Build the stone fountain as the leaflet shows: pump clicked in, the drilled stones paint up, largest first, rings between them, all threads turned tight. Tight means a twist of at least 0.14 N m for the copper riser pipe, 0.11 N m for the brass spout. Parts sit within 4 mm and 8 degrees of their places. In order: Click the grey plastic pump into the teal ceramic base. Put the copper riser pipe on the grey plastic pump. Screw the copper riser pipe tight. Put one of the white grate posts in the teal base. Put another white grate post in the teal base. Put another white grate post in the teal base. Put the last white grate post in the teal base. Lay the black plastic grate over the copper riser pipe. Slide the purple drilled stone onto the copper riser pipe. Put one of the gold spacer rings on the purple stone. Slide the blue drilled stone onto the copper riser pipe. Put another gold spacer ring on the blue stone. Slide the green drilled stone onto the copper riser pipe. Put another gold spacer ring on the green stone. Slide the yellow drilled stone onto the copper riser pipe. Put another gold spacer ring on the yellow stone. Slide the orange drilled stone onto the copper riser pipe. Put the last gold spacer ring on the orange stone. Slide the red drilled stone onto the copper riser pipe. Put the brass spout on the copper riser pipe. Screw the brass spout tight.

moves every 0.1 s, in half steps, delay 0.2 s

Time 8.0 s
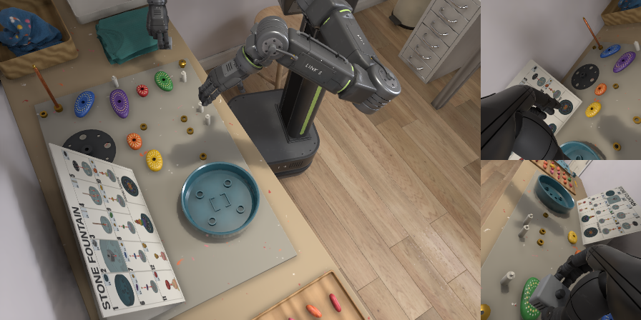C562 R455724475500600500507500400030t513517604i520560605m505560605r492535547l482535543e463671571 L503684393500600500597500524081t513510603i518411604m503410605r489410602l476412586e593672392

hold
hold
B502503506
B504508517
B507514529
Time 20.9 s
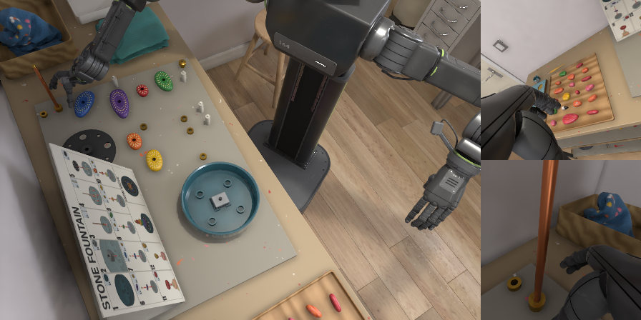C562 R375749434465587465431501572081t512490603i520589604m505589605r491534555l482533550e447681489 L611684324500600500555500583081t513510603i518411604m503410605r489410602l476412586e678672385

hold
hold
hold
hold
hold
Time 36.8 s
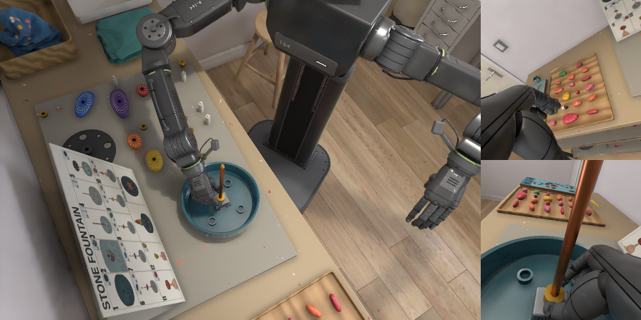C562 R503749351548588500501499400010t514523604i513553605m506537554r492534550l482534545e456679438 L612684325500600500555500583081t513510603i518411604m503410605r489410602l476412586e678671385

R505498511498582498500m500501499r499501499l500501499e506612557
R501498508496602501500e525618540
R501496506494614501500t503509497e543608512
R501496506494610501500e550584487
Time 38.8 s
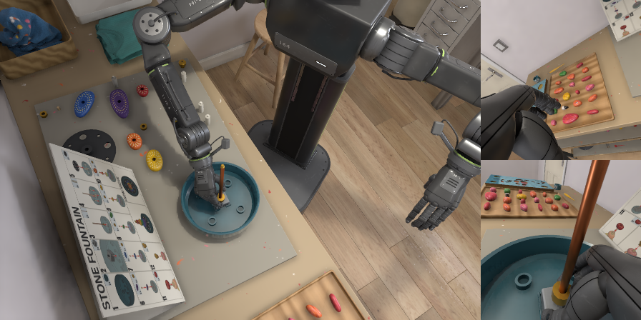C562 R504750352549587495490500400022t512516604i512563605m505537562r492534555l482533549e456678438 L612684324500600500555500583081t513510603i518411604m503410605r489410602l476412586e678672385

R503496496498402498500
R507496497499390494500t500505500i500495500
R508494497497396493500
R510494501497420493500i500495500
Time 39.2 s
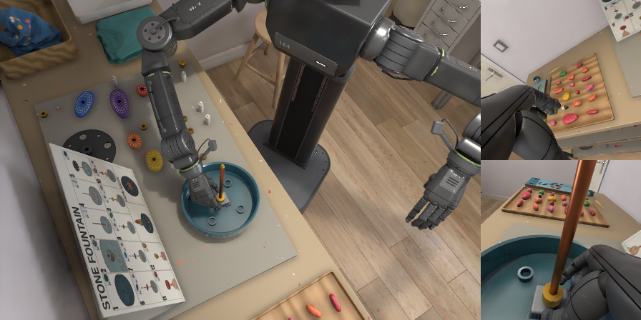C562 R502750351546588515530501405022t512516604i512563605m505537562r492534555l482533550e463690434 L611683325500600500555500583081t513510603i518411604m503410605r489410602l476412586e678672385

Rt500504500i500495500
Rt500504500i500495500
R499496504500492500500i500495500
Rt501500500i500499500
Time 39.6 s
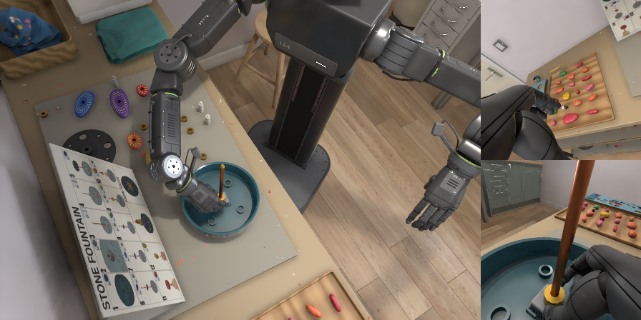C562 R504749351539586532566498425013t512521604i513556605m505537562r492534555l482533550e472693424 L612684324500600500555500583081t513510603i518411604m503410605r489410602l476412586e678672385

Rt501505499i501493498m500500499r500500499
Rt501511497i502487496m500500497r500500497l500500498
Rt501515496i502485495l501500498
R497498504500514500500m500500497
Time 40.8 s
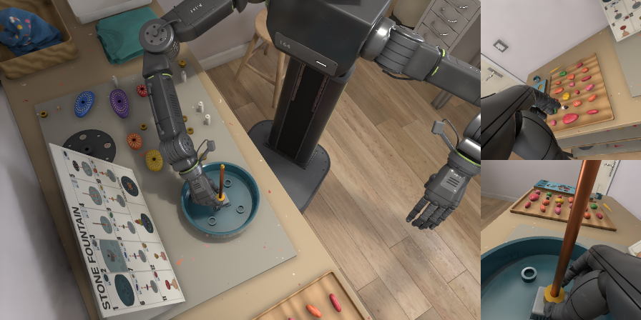C562 R503749351548588505511500401010t513523605i513553606m505537555r492534550l482533545e457682438 L612683325500600500555500583081t513510603i518411604m503410605r489410602l476412586e678671385

R506500513499564496500e493568548
R505500511498580498500i503486495m500501499r500501499l500501499e506610557
R501500508496600501500t504512496i503484494e526624544
R501498508496616501500t504510497e546618517
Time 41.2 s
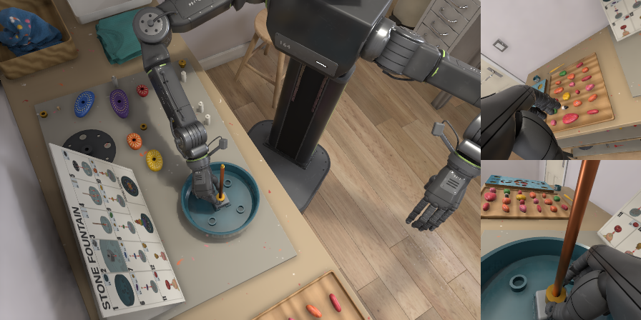C562 R504749352548587487472500404008t510527604i513557606m505537553r492534548l482534544e455686444 L611684324500600500555500583081t513510603i518411604m503410605r489410602l476412586e678672385

R501496506494614501500e556596492
R503496507494600501500t502508498i501486496r500501500l500501500
R501496504496570501500t500504499i500495499
R501498504498542500500t500501500i501502501r500499500l500499500
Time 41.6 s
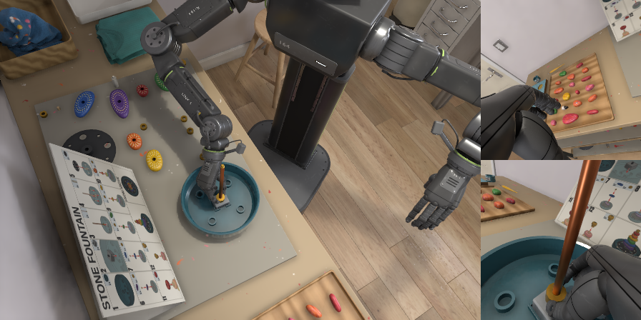C562 R504749352534587464428499430009t512525604i513556605m505538553r492535548l482534543e462702445 L612684324500600500555500583081t513510603i518411604m503410605r489410602l476412586e678671385

R499498504498524500500t500501499i501503500r500499500l500499500
R499498504500510500500t501500500i500503500
R498500502500484500500t501499500i500503500
R496500499500452502500t501495500i500505500m500500501r500500501l500500501e467470521
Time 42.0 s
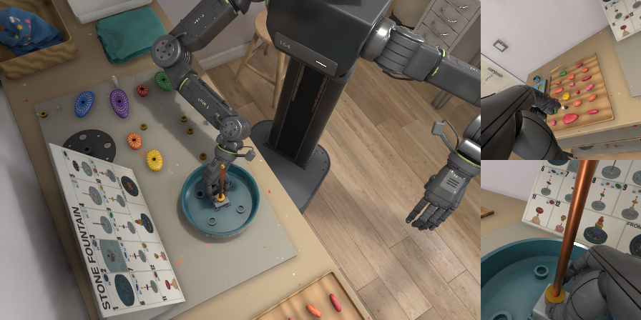C562 R504749352524586456413498450012t511523604i514558606m505538553r492534548l481534543e466706443 L611684324500600500555500583081t513510603i518411604m503410605r489410602l476412586e678671385

R494502497500414500500t501493500i500504500m500499504l501499503
R492500497500388500500m500498506r500500504e441414518
R492498497500384498500i499500500m500499506l501499504
R494492497498396498500m500500505l500500503
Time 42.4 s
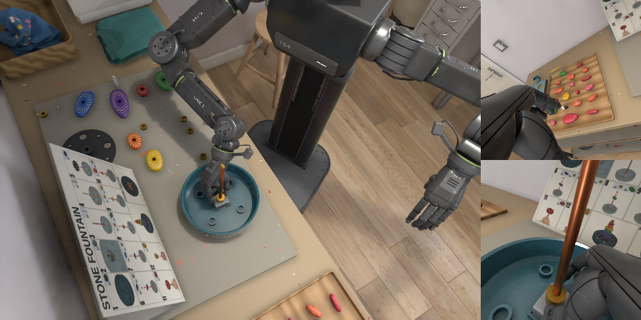C562 R504750352537587468437499422020t512517604i514563606m505537557r492534549l482533545e460699446 L611684324500600500555500583081t513510603i518411604m503410605r489410602l476412586e678671385

R494492497497412495500r500500502l500500503
R491490495496432497500m500500502e498384443
R485490492496448499500r500500502e506438458
R485490490496450501500l500500501e512518486
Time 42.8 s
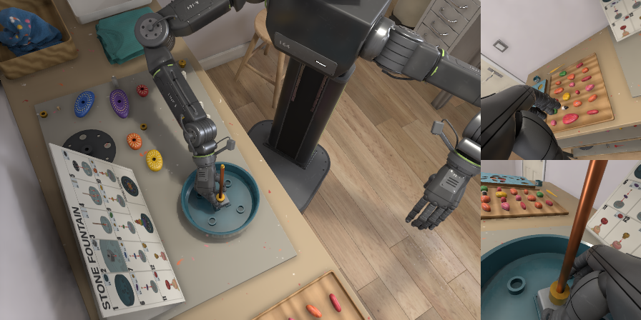C562 R505750353550587493486500401021t512516604i513563606m505537562r492534553l482533549e456681440 L611684324500600500555500583081t513510603i518411604m503410605r489410602l476412586e678672385

R493492493498440500500r500500502e520568499
R501496496498414498500e544590476
R503496496499390496500t500501501i500496500
R507496495497386495500t500504501i500493500
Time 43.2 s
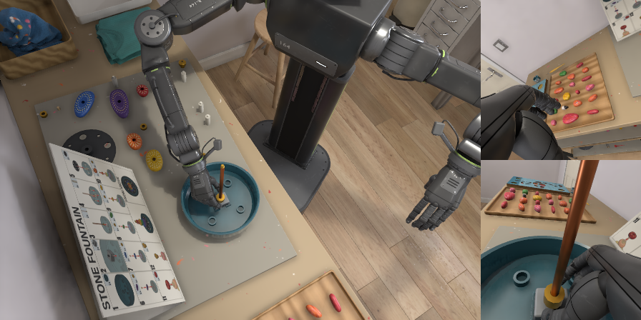C562 R503750351548587505511500401021t512516604i513562606m505537562r492534554l482533550e459686438 L611684324500600500555500583081t513510603i518411604m503410605r489410602l476412586e678671385

R510494497497396493500t500505500
R510494501497428495500t500506500i500493500
R505494505498458498500t500506500i500493500
Rt500502500i500493500
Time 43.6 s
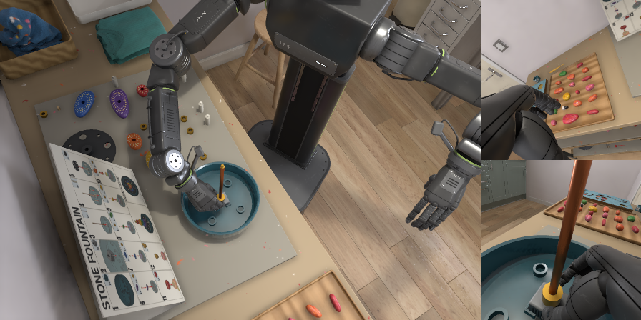C562 R503749351538586533567498426013t512520605i513555606m505537562r492534555l482533550e473692423 L612684324500600500555500583081t513510603i518411604m503410605r489410602l476412586e678671385

Rt501504499i501493498
Rt501510497i502487495m500500498r500500498l500500498
Rt502515495i503482493m500500497l501500498
R499498504500504502500r500500497
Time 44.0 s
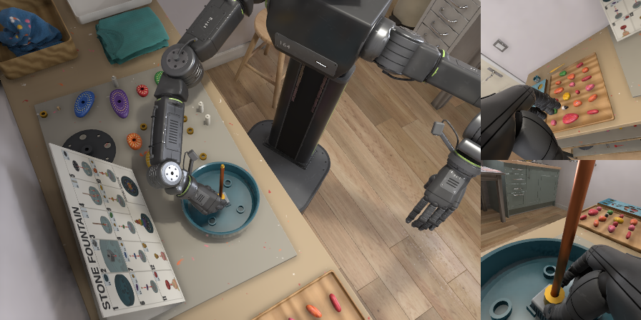C562 R503749351536586535573498431011t512522605i512554606m505537562r492534555l482533550e476692421 L611684324500600500555500583081t513510603i518411604m503410605r489410602l476412586e678672385

R497498506500524502500m500500497l501501498
R495498507500548500500r499500498e437498560 L499498504
R494500511500582500500i503484494m500500497r499500498l500500498e408488592
R494500513500606500500
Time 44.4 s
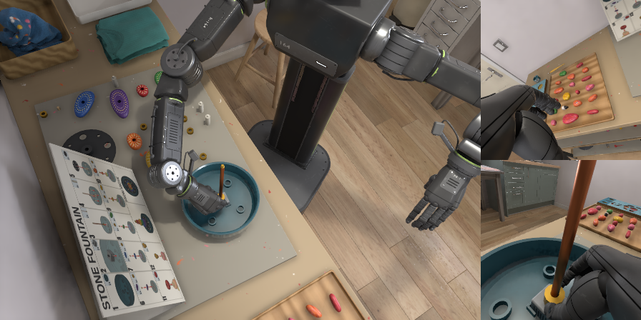C562 R504749351537587533568498427010t512523604i513553606m506537558r492534552l483533547e472692425 L612684324500600500555500583081t513510603i518411604m503410605r489410602l476412586e678672385

R496498514498610500500m500500497r500500498l500500498
R498496514496598497500
R500496514497580495500e466410513
R502496514497562493500m500501498r500501498l500501498e481442505
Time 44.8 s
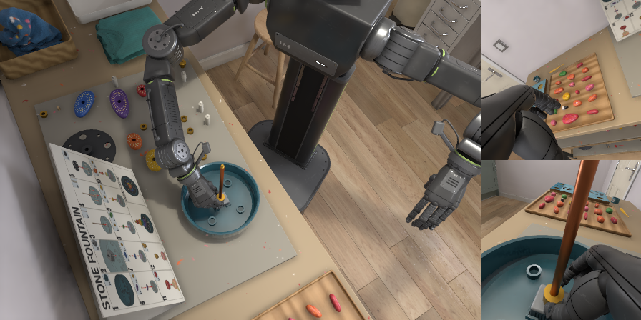C562 R503750351547588511522500402010t513523604i514553605m506537555r492534550l482533545e458685437 L612684325500600500555500583081t513510603i518411604m503410605r489410602l476412586e678672385

R508498515497554493500e486508528
R508498513499564496500e494580554
R504498513498580498500e506612557
R503498510496602501500t503509498r500501499l500501500e526622542
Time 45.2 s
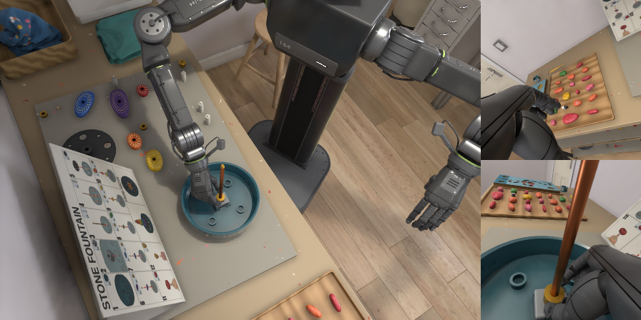C562 R504750352549587491482500402009t511525603i513556606m506538553r492535548l482534543e455682441 L611684324500600501555500583081t513510603i518411604m503410605r489410602l476412586e678672385

R501496508496618501500e546616515
R503494508494618501500e558598488
R503494507494604501500e561576470
R503496507496574501500
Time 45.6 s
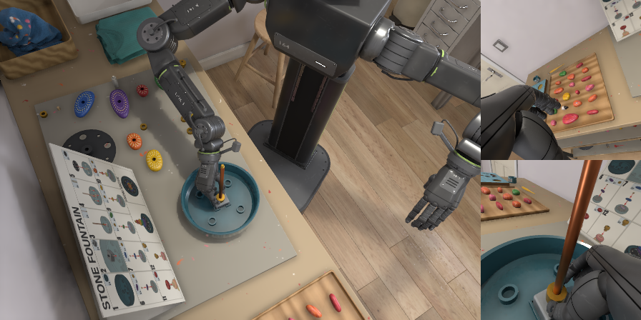C562 R504749352535587466432499427009t511525603i514555606m506538553r492535547l482535543e460700445 L612684324500600500555500583081t513510603i518411604m503410605r489410602l476412586e678672385

R501496506498544500500t503509498i501486496r500501500
R501496506500524500500t501504499i500495499r500501500
R501496504500512500500t500501500i500501500r500499500
R499498504500508502500t500499500i501502500r500499500
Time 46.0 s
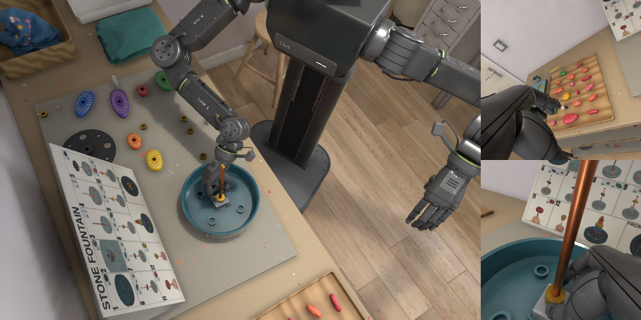C562 R504749352523586455412499453010t512523604i513555606m506538553r492536547l482535543e466706442 L611684324500600500555500583081t513510603i518411604m503410605r489410602l476412586e678672385

Rt500499500i501502500
R498500502500482500500t500498500i500502500
R496500499500452500500t500495500i500505500m500500501r500500501l500500501
R494500499500414500500t501494500i500505499m500499504r500500503l500498502e444446538
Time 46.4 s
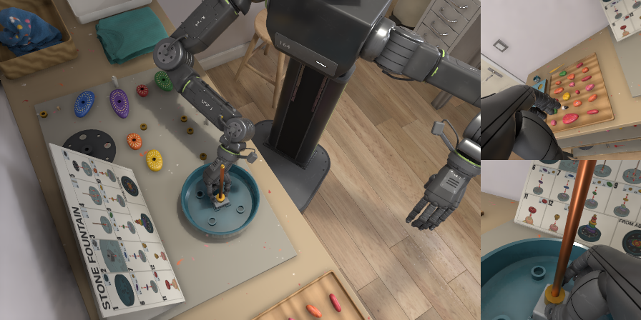C562 R504749352521586454411498455013t511522604i514557606m506538553r492535547l482535543e467706442 L612684324500600500555500583081t513510603i518411604m503410605r489410602l476412586e678672385

R492500499500386500500t501496500m500500505r500499503l501497503
R492498499500380498500i499502499m500500505r500499505l500499503
R496494499499386496500t501499500i499501500m500500505l500500503e459378476
R496490497497404495500r500500503l500500502
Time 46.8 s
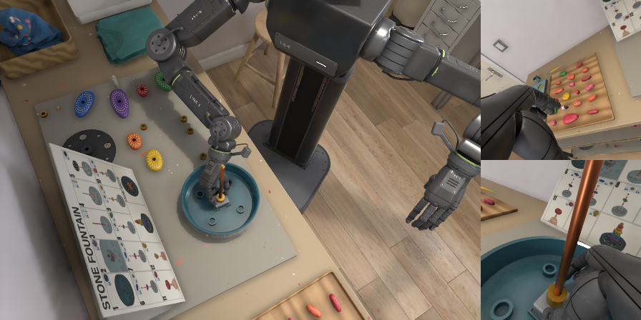C562 R504750352538587470440499420020t512517604i513562605m506537557r492534550l482533545e458696446 L611684324500600500555500583081t513510603i518411604m503410605r489410602l476412586e678672385

R491490495496430497500m500499503r500500503l501499503e497368433
R485490492496452499500e508406445
R483490490496458501500e507480479
R489492492498452502500e510544501
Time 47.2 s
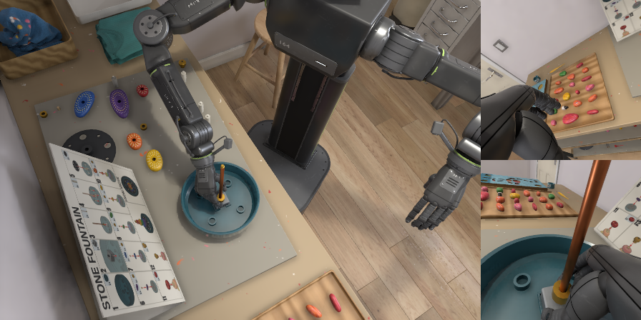C562 R505750353550586493487500401021t513516604i512563605m506537562r492534554l482533549e456677438 L611684324500600500555500583081t513510603i518411604m503410605r489410602l476412586e678672385

R497496495500428500500e527590496
R501496496500400498500
R507496497499388494500t500504500i500496500
R508494497497392492500
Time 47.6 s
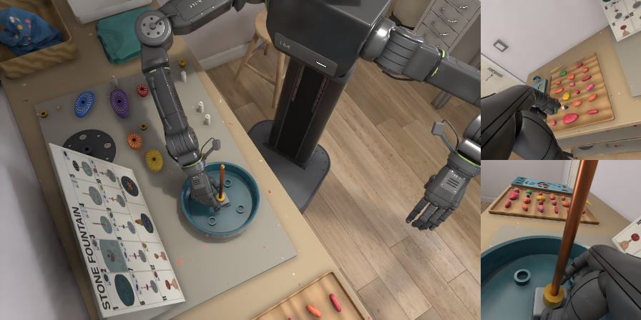C562 R502750351546588512524501403021t513516604i513563605m506536562r492534555l482532550e460686436 L611683324500600500555500583081t513510603i518411604m503410605r489410602l476412586e678672385

R510494501497420493500t500504500i500495500
R508494503497452495500t500503500i500496500
R503496507t500503500i500495500
Rt500503500i500495500
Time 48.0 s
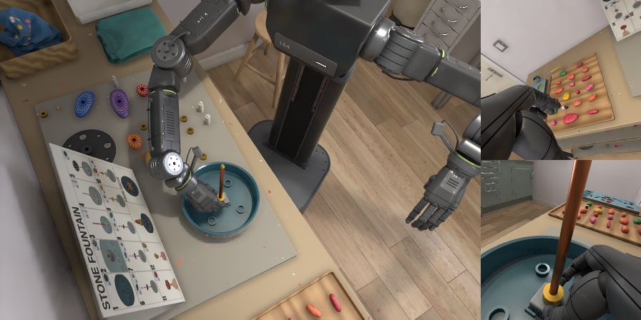C562 R503749351540586532564498424015t513520604i513558605m506536562r492534555l482532550e472692424 L612684324500600500555500583081t513510603i518411604m503410605r489410602l476412586e678672385

Rt500503500i500497500
Rt500504500i501500500
Rt500503500i501494499
Rt500508498i501488497m500500498r500500498l500501499
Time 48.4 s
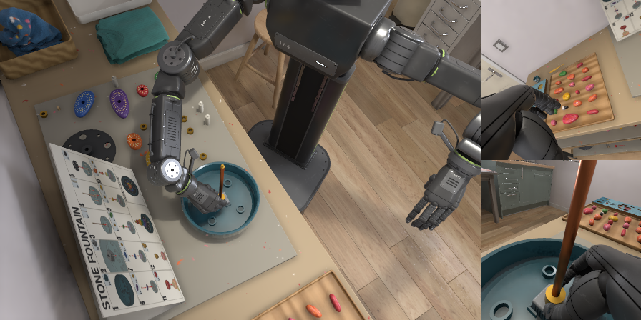C562 R503749351538586533569498428012t513523605i513557606m506536562r492534555l482532550e473692423 L611684324500600500555500583081t513510603i518411604m503410605r489410602l476412586e678672385

Rt501511497i502486496m500500497l500500498e508514501
Rt501509497i502488496r500500497l501500498e512526504
Ri502490497m500500497l501500498e516534504
Rt500505498i501493498r500500498l501500498e518536505
Rt500505499m500500497r500500498l500500498
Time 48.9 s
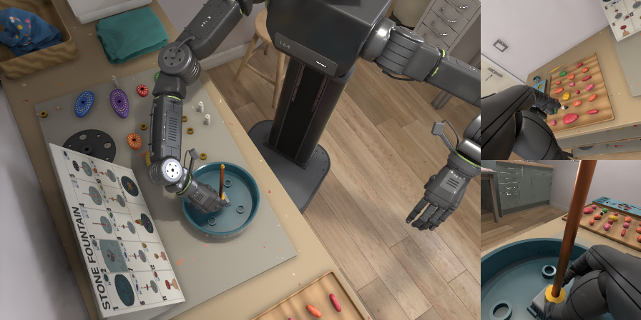C562 R503749351538586533569498428010t513523604i513555605m506536559r492534552l483533548e474695424 L611684324500600500555500583081t513510603i518411604m503410605r489410602l476412586e678672385

Rr500500498
Rm500500498r500500498l500501499
hold
hold
